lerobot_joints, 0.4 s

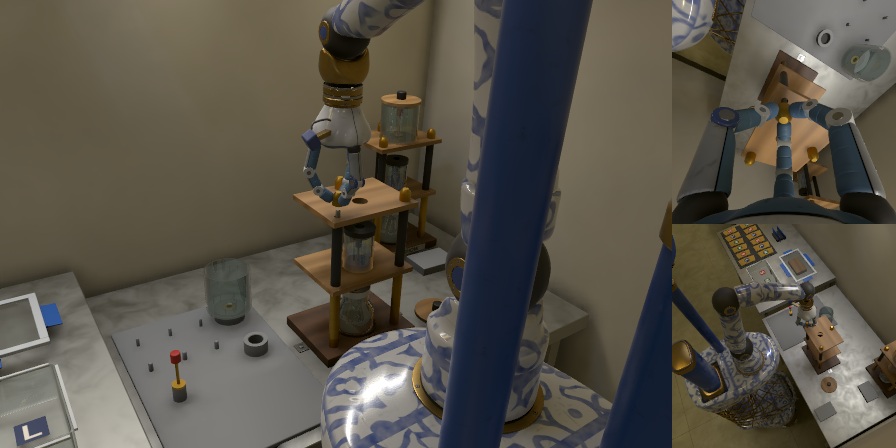R joints 4 1 1 118 0 61 -1, 402 -16 318, 0 0 -100, 100 -4 0, 14, tips 0 -15 144, 13 7 144, -12 7 144. Torso joints 579. Base. Camera -299 462 676, 75 -51 -43, -55 -84 3
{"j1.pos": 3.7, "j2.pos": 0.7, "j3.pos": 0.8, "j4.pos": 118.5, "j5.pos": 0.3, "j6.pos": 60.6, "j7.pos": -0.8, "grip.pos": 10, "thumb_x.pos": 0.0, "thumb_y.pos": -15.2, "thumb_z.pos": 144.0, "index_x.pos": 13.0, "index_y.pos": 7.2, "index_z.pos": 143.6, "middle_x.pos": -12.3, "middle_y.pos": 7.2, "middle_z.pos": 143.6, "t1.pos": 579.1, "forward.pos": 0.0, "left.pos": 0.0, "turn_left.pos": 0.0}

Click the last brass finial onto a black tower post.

{"j1.pos": 3.5, "j2.pos": 0.8, "j3.pos": 0.9, "j4.pos": 118.7, "j5.pos": -0.3, "j6.pos": 60.1, "j7.pos": -0.1, "grip.pos": 0, "thumb_x.pos": 0.0, "thumb_y.pos": 5.8, "thumb_z.pos": 132.0, "index_x.pos": -12.5, "index_y.pos": -8.3, "index_z.pos": 124.1, "middle_x.pos": 12.7, "middle_y.pos": -8.3, "middle_z.pos": 124.1, "t1.pos": 579.1, "forward.pos": -0.1, "left.pos": 0.2, "turn_left.pos": 0.0}
